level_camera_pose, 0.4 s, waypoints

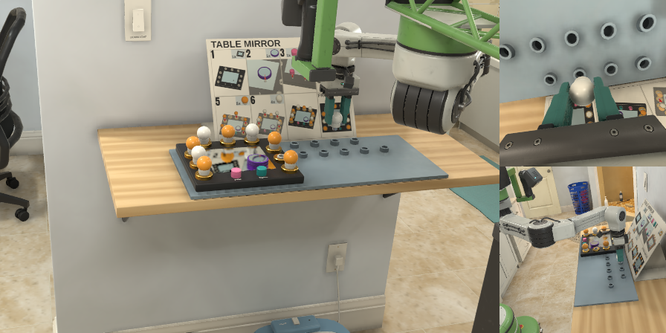R 272 641 1756, 0 100 0, -96 0 -28, 33. Base. Camera 730, 2 41 91, 100 -5 0
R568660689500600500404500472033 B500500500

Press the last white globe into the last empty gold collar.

R554653674500600500404500472000
